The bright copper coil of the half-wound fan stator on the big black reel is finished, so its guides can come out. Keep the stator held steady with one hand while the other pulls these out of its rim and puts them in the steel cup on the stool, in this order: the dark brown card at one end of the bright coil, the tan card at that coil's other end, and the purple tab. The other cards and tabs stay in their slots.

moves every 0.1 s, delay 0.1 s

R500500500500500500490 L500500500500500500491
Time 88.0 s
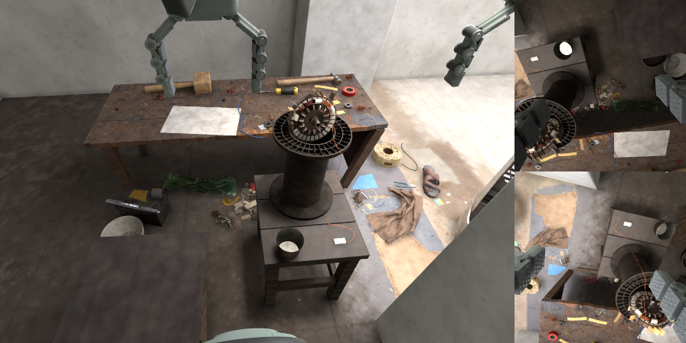C545 R594551354500600500400500491116e534463300 L485551347500600500400500490116e412506307

R499501506499498499500 L501501501500500499500
R498504515498495497480 L502502502501500498482
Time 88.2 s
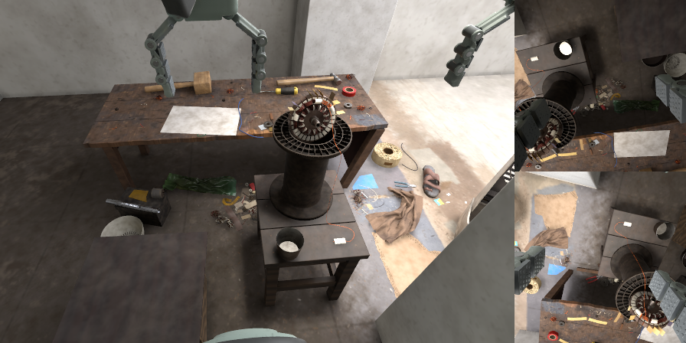C545 R594550354500600500400500490116e534463300 L485551347500600500400500490116e412506307

R498508526497491495500 L503504504501499497500
R499510535496487492469 L505506505501499495479
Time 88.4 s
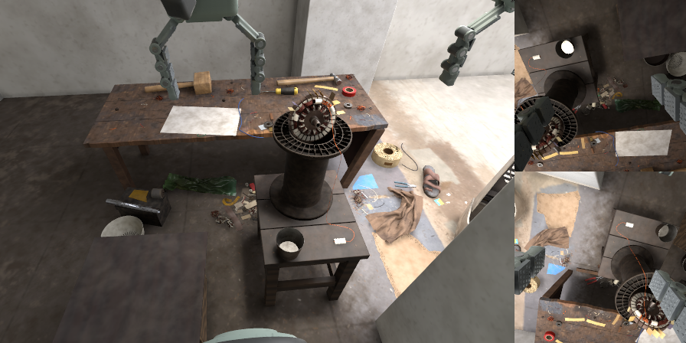C545 R593552359503600498401503485115e534465302 L485551347502600501401502490105e411506307

R502512542495482489500e502528522 L506507506502499494500
R506514545495478486473e503531522 L506508506502499493491
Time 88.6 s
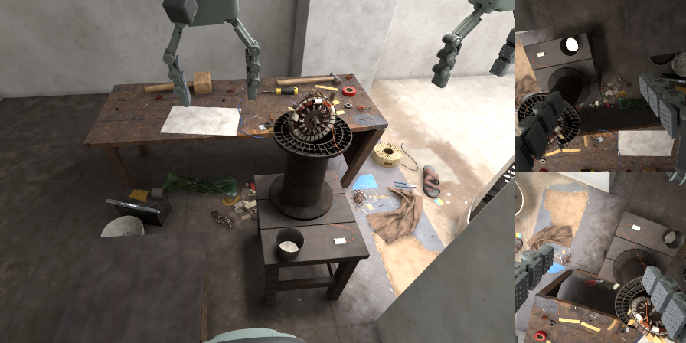C545 R593554367510599495404509474096e533470306 L487553349506600502401506489089e411508306

R511514543496475484500e501531520 L508509507502498492500
R514513540496474483490 L510510509502498491488
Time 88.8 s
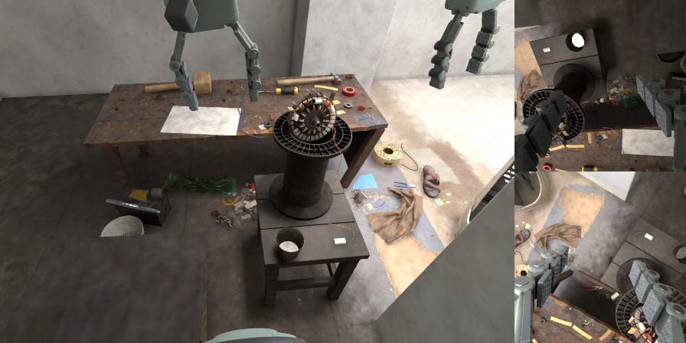C545 R595557377522597494411517457075e534477311 L488555350512599503401512489080e409510306

R517512537496474483500 L511511510503498490500
R518512534496474483485 L511512511503498489487
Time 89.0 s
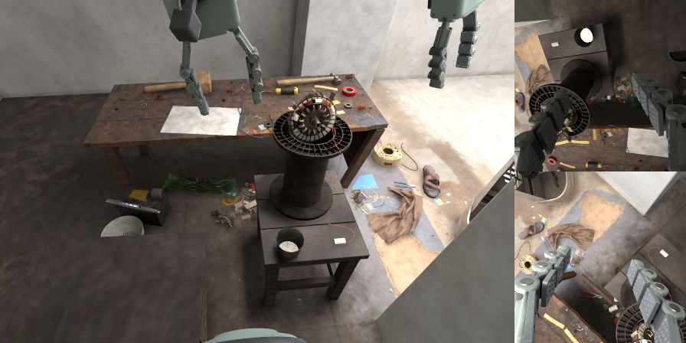C545 R598560385535593496424526440066e534484315 L491557352518598505403519487072e408513306

R520510531496474483500 L511512510503498489500
R520508530496474482485 L510511510503498489487
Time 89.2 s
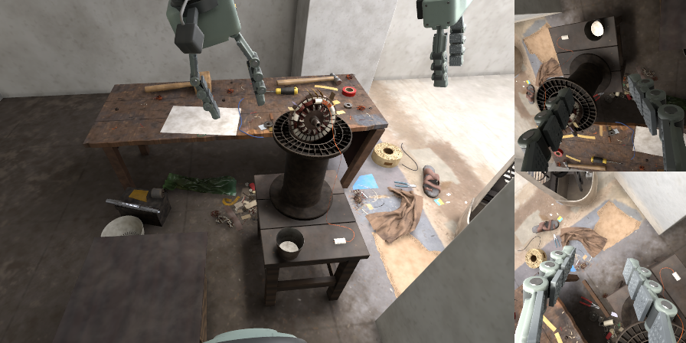C545 R602563393547588500441532426055e534491318 L493560354526596508405527486063e406516305

R521508529495474482500 L511511510504498489500
R521508529495474482485e499520506 L511512510504498489488
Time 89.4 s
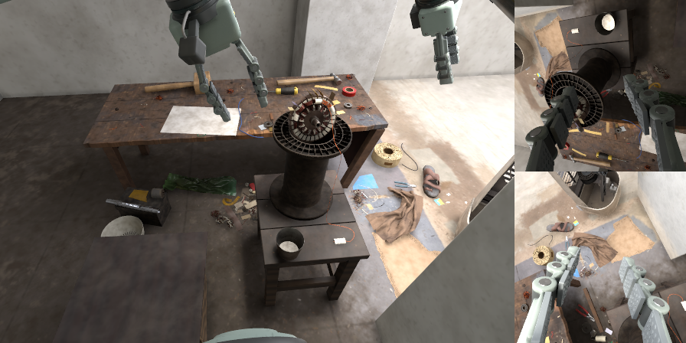C545 R606564399558581507461535415045e534496320 L495562357534593511408535485054e405520305

R521508528494475481500e499520504 L510512510503497489500
R520507527494475481484 L510511510503497488487
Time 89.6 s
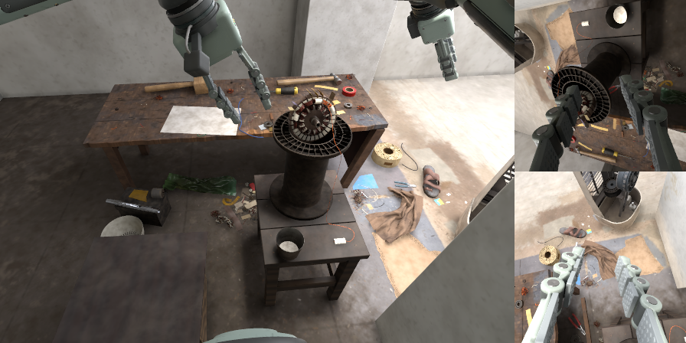C545 R611566405566574516483535408035e534501321 L498565359541590514411543485045e403524304

R518506526494475481500 L511511510503497488500
R518505525494476480485 L510512510503497489487
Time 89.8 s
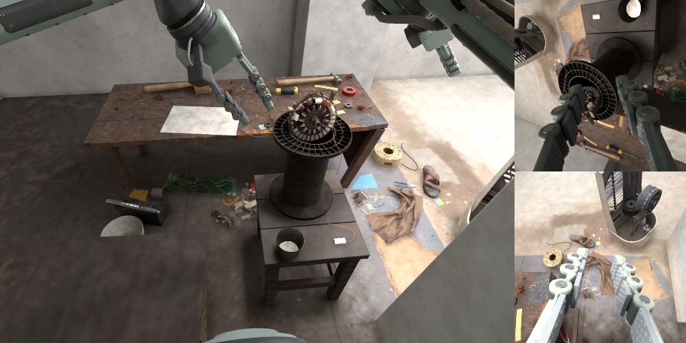C545 R615568411572565525505531405025e534506322 L500567361549586517416551484036e402528303

R516505524493476480500 L510512510504497490500
R515505523493476479500 L510511509504497489500
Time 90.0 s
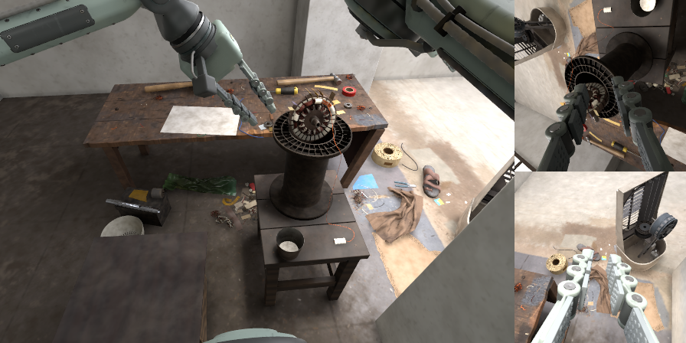C545 R618569417575555535526523406015e534511323 L502570363555581520420558483027e401532302

R514504521493477479500 L510511509503497489500e496516494
R511504520492477479500 L509511509503497489500
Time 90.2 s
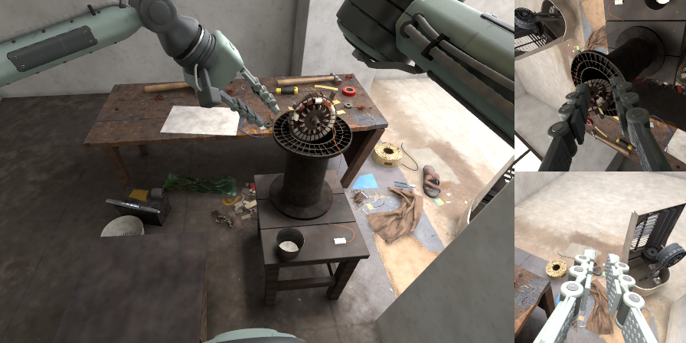C545 R621571422576546546545513412015e534516323 L504572365561575524426565483027e400537300

R509503518492477479500 L509511509504497490500
R507502516492477479500 L509511508504496490500
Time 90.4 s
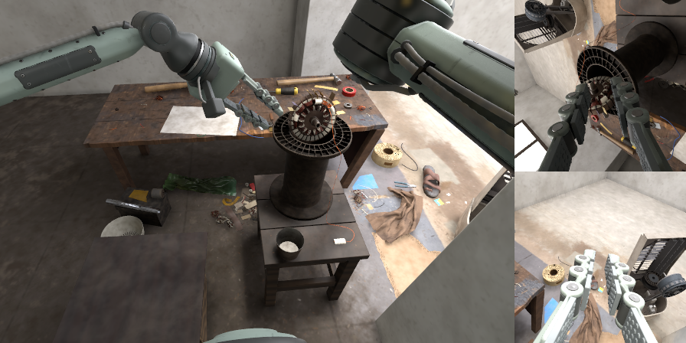C545 R623572426574538556560499420015e534522324 L507575367567570527432571483027e399540299

R504501514492478479500 L509511508503496489500
R502501512491479479500 L509511508503496489500
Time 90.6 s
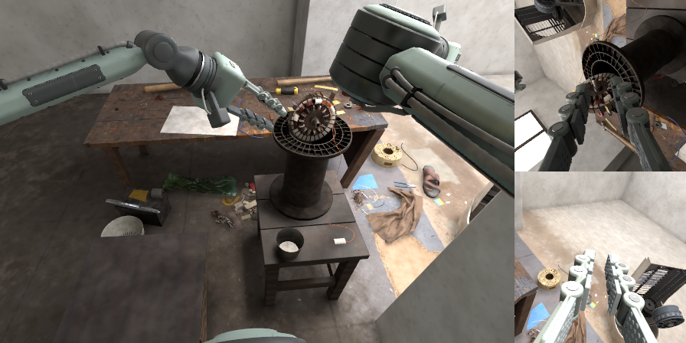C545 R624572430569530566572484432015e534528324 L509577369571564530438577484027e399544298

R498501510490479479500 L508511508504495490500
R496500506490480478500 L509510507504495490500
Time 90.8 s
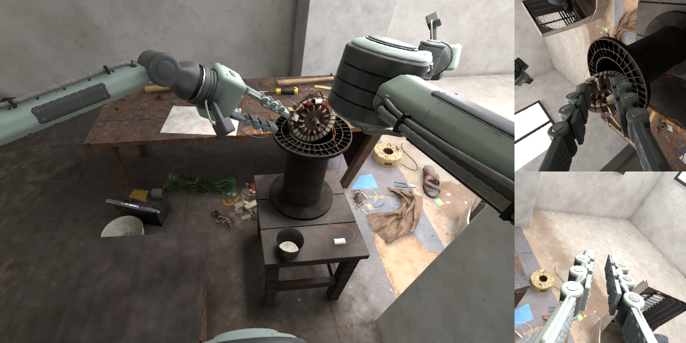C545 R624573432562525574578467446015e534535323 L510580371575557534445582484027e399549296

R491500504490481477500 L509510506504496490500
R487500502490481477500 L509510507504495490500
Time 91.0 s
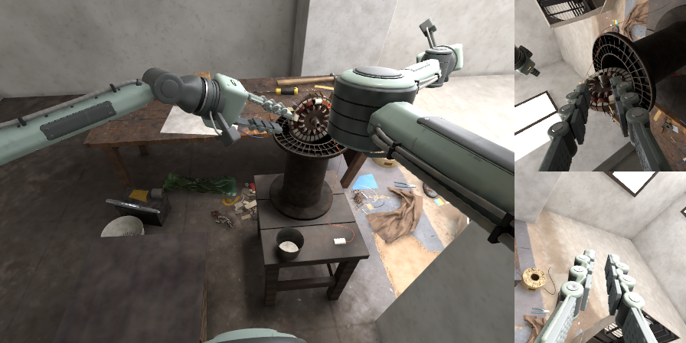C545 R623573433554522581578450461015e534542322 L512582373577550539452586484027e400553295

R484499499491481477500e502543485 L508510507503495490500
R481498496491482477500e503542483 L508510506503495490500
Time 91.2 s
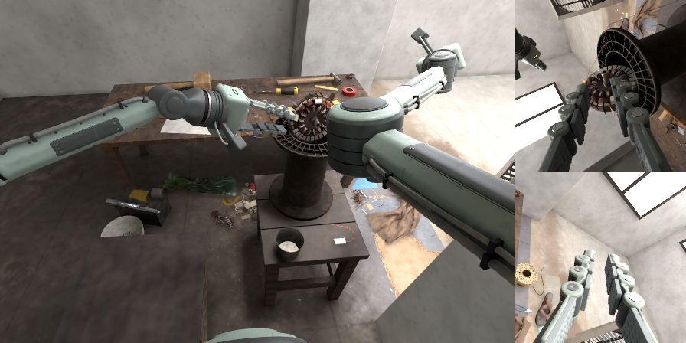C545 R620573434545520587572435477015e534551319 L514584374579543543459590485027e401558293

R478498493491482476500e503538482 L508510506503494490500
R476497491492482476500 L508509506503494490500
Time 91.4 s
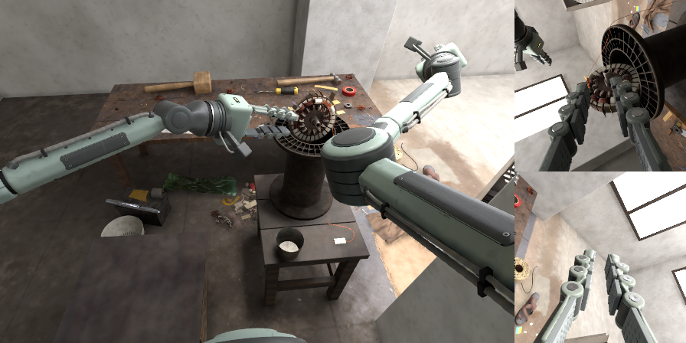C545 R615572433537519591562422492015e535560315 L516586376581536547467593485027e402562292

R475498489493482476500 L508510506502494490500
R473498488494482475500 L508510506502493491500
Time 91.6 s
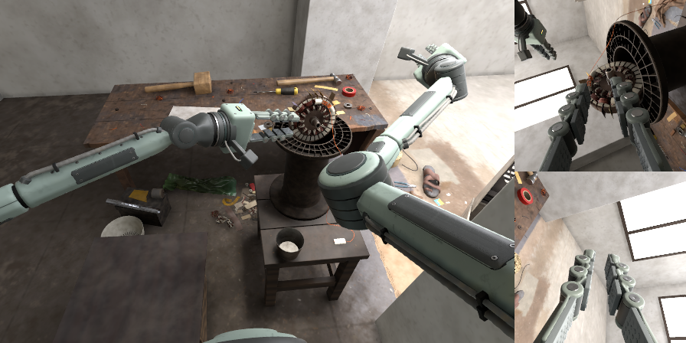C545 R609572430527519594546412505015e535567312 L518589377581529551475596486027e404566290

R473498486494482475500 L508509505501493491500
R472498485494482475500 L508509506500493491500
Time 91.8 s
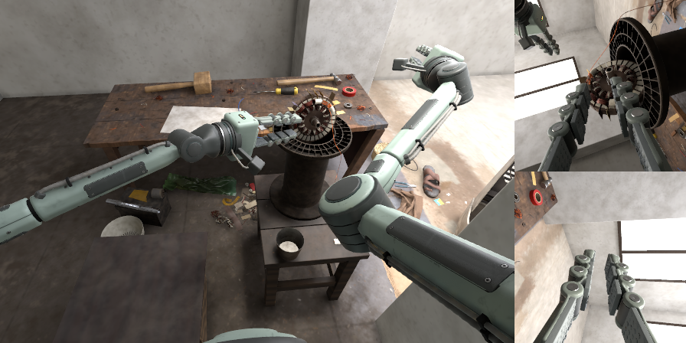C545 R603572427518520596527405514015e536574307 L520591378580523555482597486027e406571288

R472498484495482475500 L508508506499494492500
R472499483495482475500 L507506505498495494500
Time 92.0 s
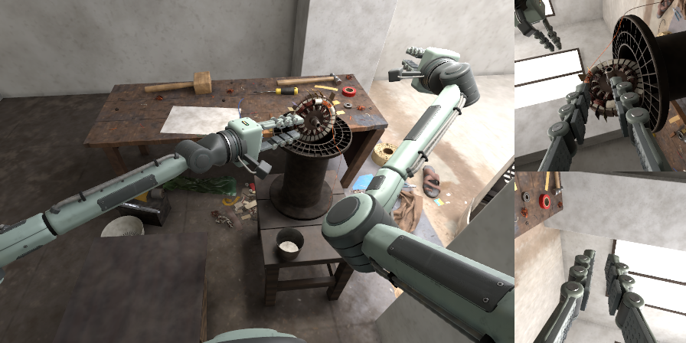C545 R597572424508522597507403521015e537579303 L522593379579518559489598485027e410577286

R472499482495482475500 L505505505498495495500
R471498481496481476500 L504505504498495496500
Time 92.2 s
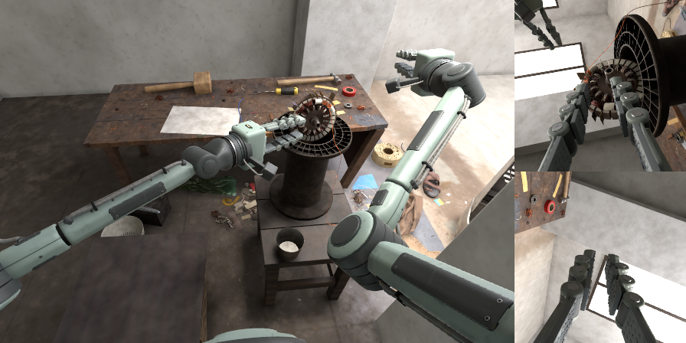C545 R590572420500525597485404525015e539584299 L523594380577515562494598483027e414581284

R471498481496481476500 L503504503498496497500
R472499481496481475500e513512489 L502502503498497498500
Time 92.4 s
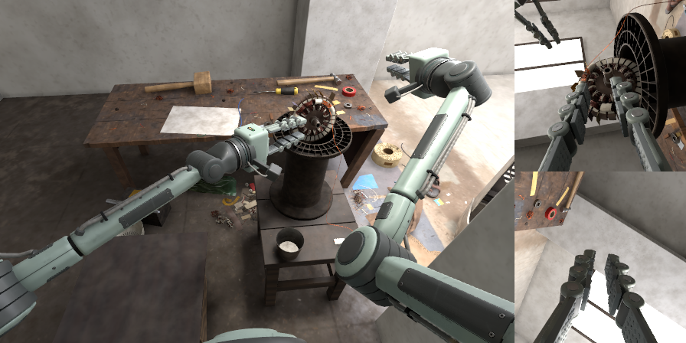C545 R583571416491530595464410525015e542588296 L524595381576514564498598481027e418585281

R472499480496481475500 L501501502498498499500
R472499479497481476500
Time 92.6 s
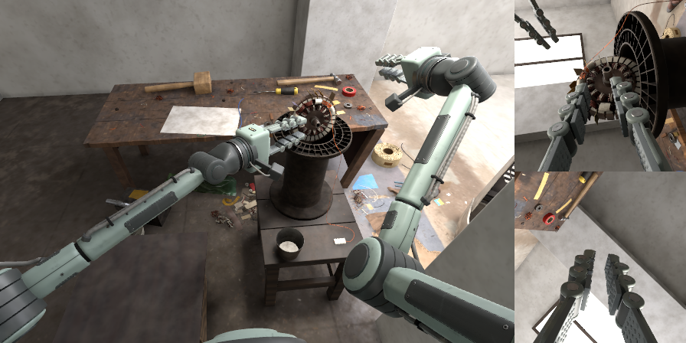C545 R576571411484535592444420521015e545591293 L524595382574514565499598480027e421588280

R473498479497481476500
R473499480497481476500
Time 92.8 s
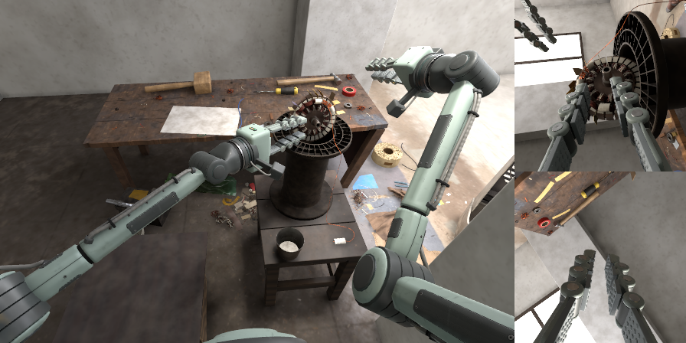C545 R570571406478541588428432514015e548593291 L524595382574514566499598479027e422589279

R476499482497483479500
R480499484498486482500
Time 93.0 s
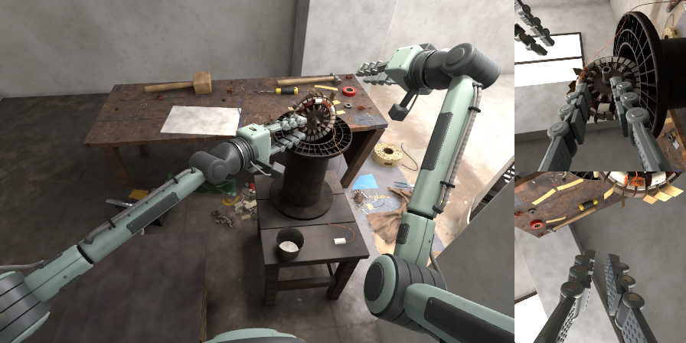C545 R563572402474548584416447504015e552594289 L524595382574514566499598479027e422589279

R485498487499489486500
R489499491499491490500
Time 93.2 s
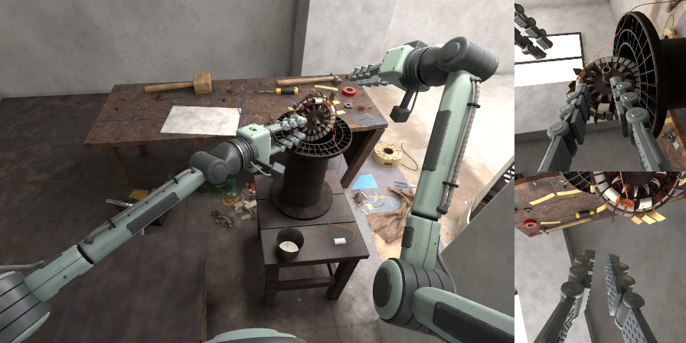C545 R559572398473553581409458497015e555595288 L524595382574514566499598479027e422589279

R494499495499494494500
R498499498
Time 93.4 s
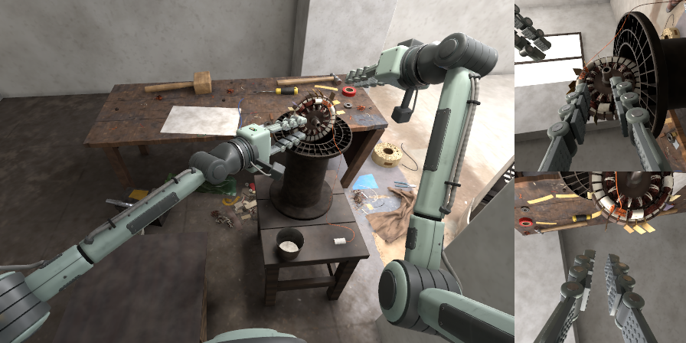C545 R557572396472555578407464491015e557595288 L524595382574514565499598479027e422589279

hold
R500500501500500500500
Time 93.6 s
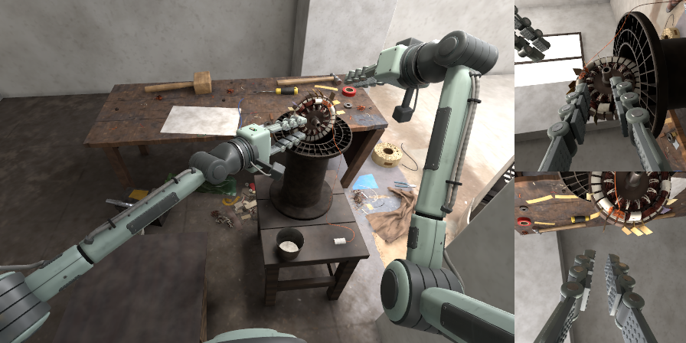C545 R557571396471556578407465490015e558595288 L524595382574514566499598479027e422589279

R500500501
R500501502 L503502503
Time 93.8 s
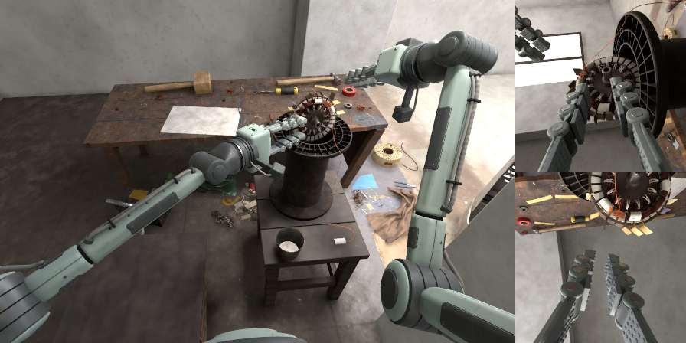C545 R557571396471556578407465490015e558595288 L524595382574514565499598479027e422589279

R499503506 L508504506
R497505510 L512506511
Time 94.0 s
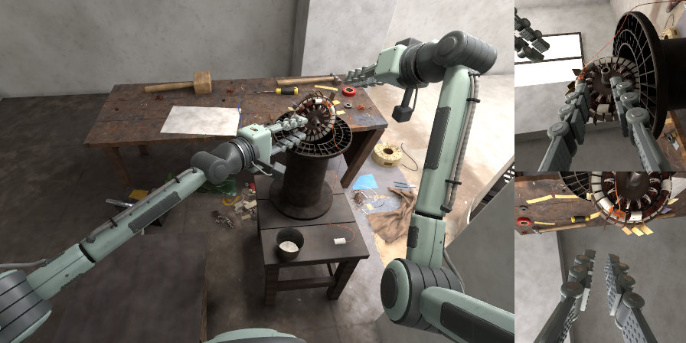C545 R557572397471556578407465491015e558595288 L525596383574514565499598479027e422589280

R495506513 L515507515501499500500
R495508515 L516508516
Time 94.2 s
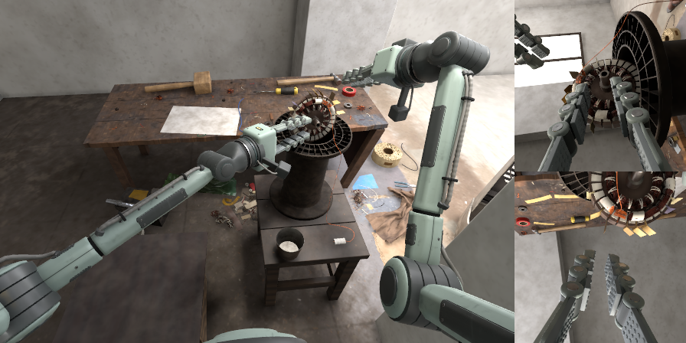C545 R556573399471556578407465491015e557594289 L528597386574514566499598480027e424588282

R495509515501499500500 L517507515
R495509513 L514505513
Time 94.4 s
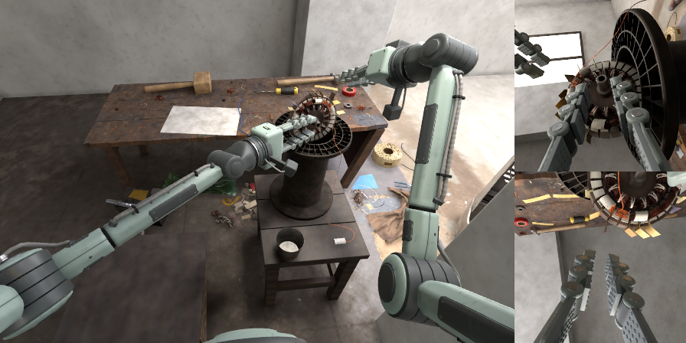C545 R555575403471556578407465490015e557594290 L532599389574514566500598480027e428586286

R495510510 L511504510500500501473
R495510506 L507502506
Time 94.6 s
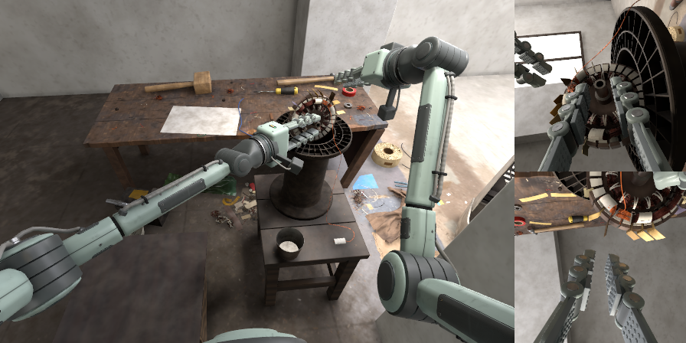C545 R553577406470555578407465489015e557593290 L535600391574514566500598480027e430583290

R496510501
R497509498
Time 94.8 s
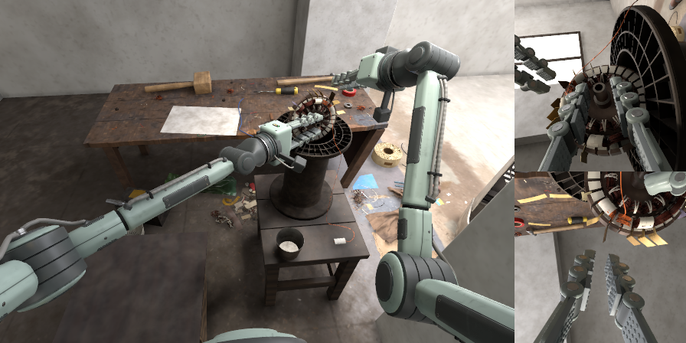C545 R552579407470555578407465489015e556593290 L536600393574514566499598480027e432581292

R497508497
R498507498
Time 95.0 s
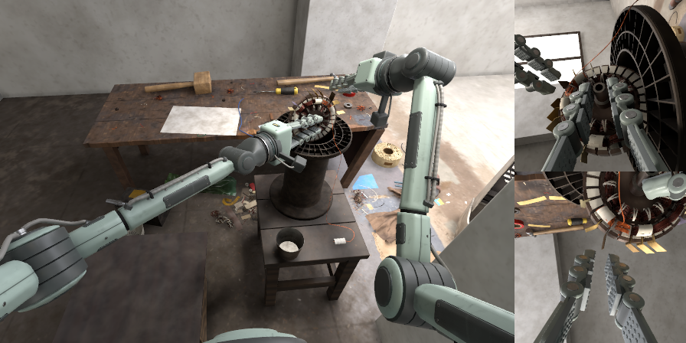C545 R552581406471555578407465489015e555594289 L536600393574514566499598480016e432581292

R498506498
R498505499
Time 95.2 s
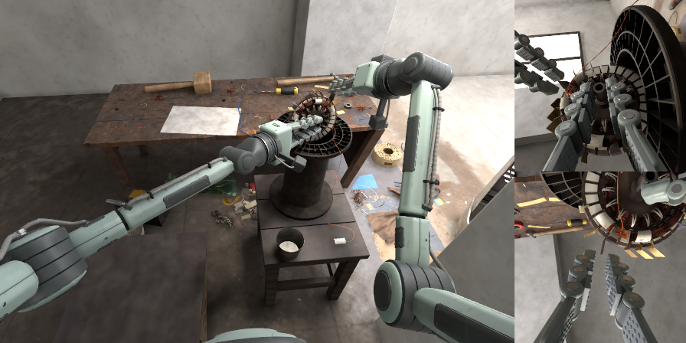C545 R551583406471555578407465489015e555595288 L536600393574514566499598480016e432581292

hold
hold
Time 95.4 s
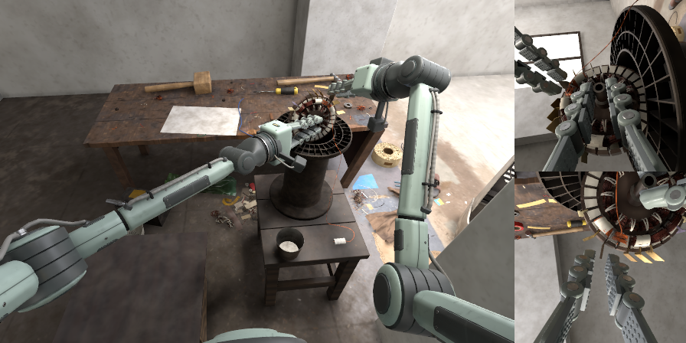C545 R551584405471555578407465489015e555596287 L536600393574514566499598480015e432581292

R500500500500500500485
hold
hold
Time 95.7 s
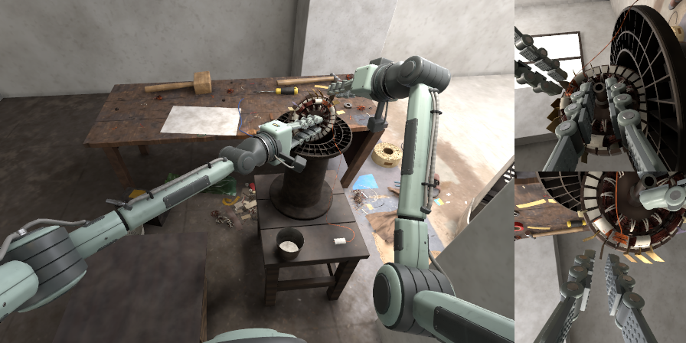C545 R551584405471555578407465489014e555596287 L536600393574514566499598480015e432581292

hold
hold
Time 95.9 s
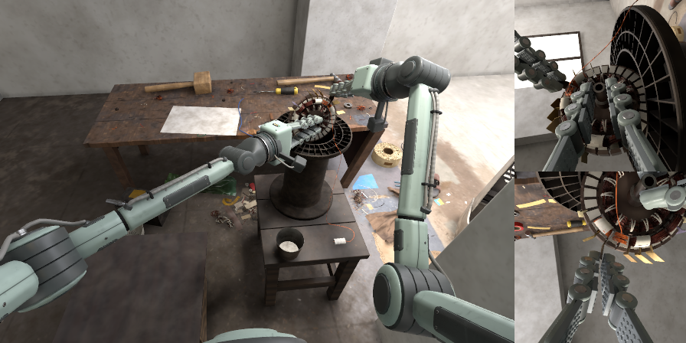C545 R551584405471555578407465489000e555596287 L536600393574514566499598480015e432581292

hold
hold
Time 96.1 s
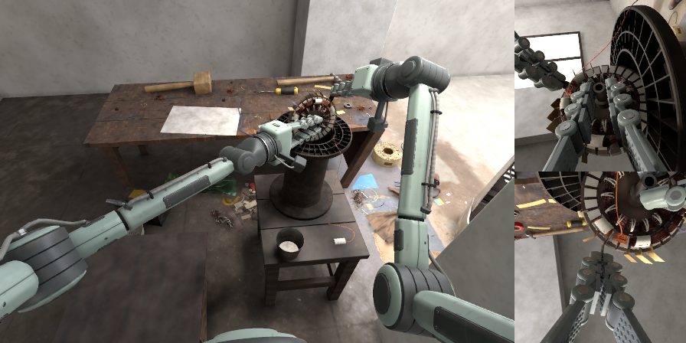C545 R551584405471555578407465489000e555596287 L536600393574514566499598480015e432581292

R501498500
R502497501
R504496501
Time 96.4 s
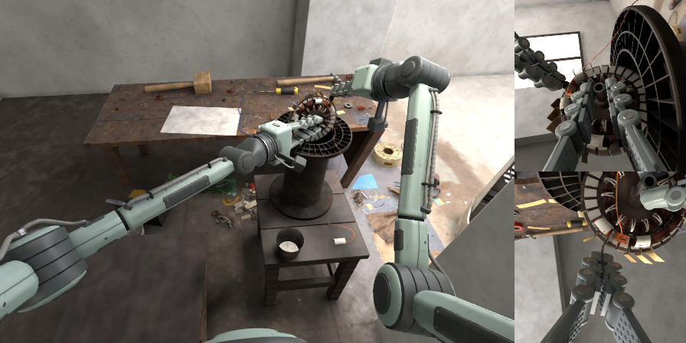C545 R551584405471555578407465489000e555595287 L536600393574514566499598480015e432581292

R505495501e499497504
R505494502
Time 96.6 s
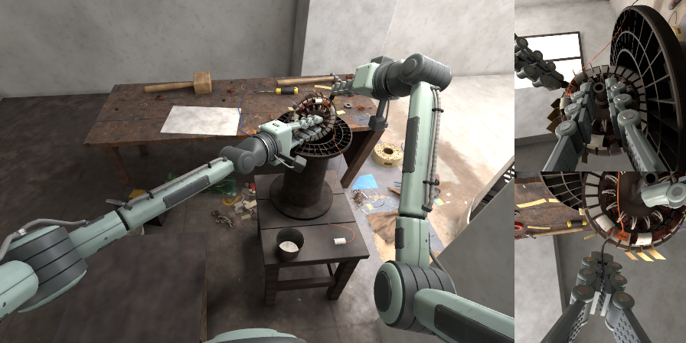C545 R552583406470555578407465489000e555595288 L536600393574514566499598480015e432581292

R504495502
R503497501
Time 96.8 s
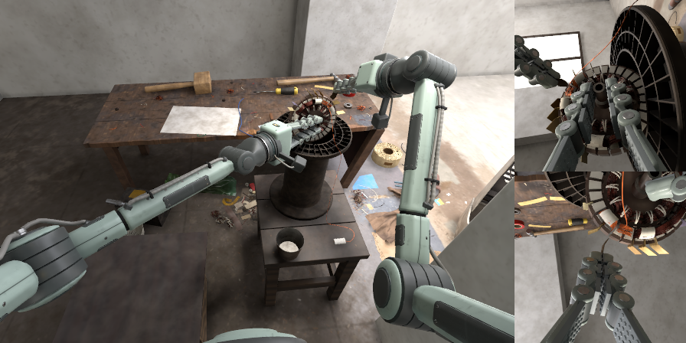C545 R553581406470555578407465489000e555594289 L536600393574514566499598480015e432581292

hold
hold
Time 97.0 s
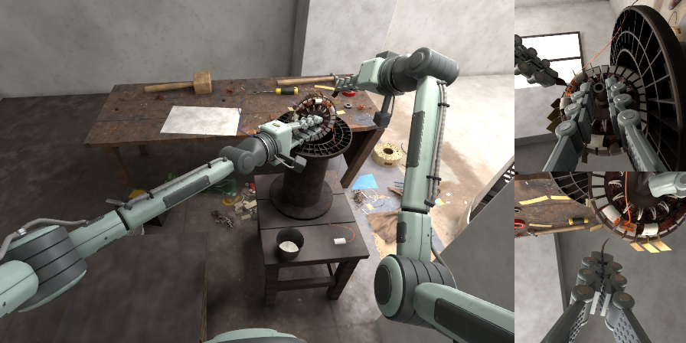C545 R553581406471555578407465489000e555594289 L536600393574514566499598480015e432581292

R501494497
R501487493501499500500
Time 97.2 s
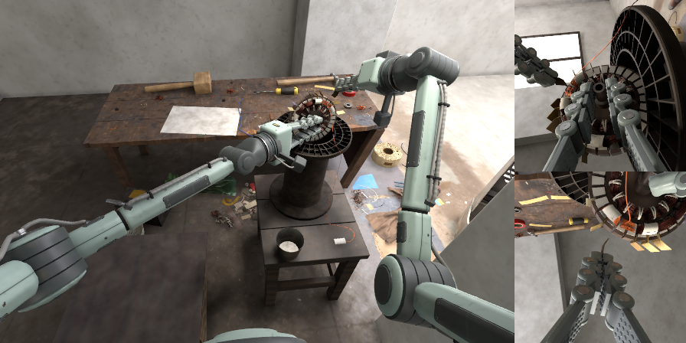C545 R553581406471555578407465489000e555594289 L536600393574514566499598480015e432581292

R499483487503496499500
R495484482506493497500
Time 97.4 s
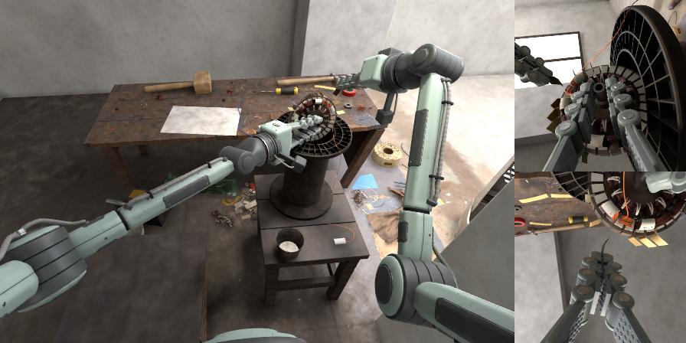C545 R554578405470554578407465489000e556594289 L536600393574514566499598480015e432581292

R490488480508491496500
R485494478509489496500
